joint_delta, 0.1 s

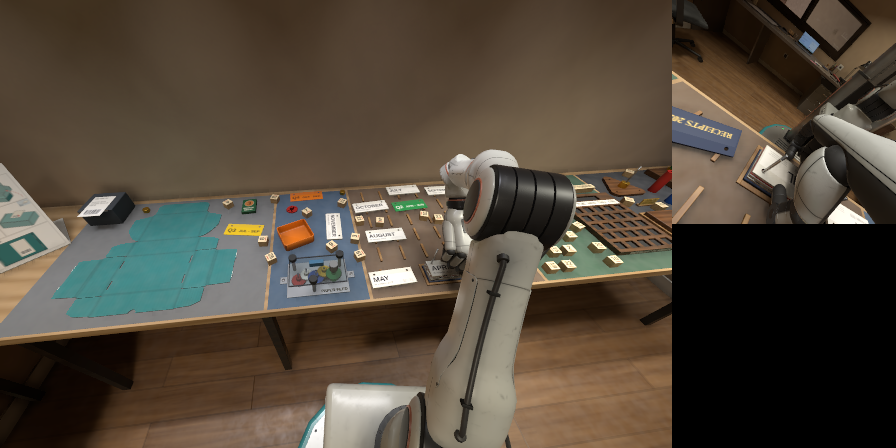R joints 16 34 87 -53 117 119, 507 -201 792, -1 2 -100, -99 -14 1, 30, tips 23 32 157, 23 102 158, 9 64 89, -15 61 80, -31 59 72. Torso joints 362. Base. Camera 24 158 1433, 72 2 -69, 3 -100 0

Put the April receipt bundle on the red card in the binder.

R500498499498503497502t497498503i499501503m500499501r500500499l501499500 B500500500
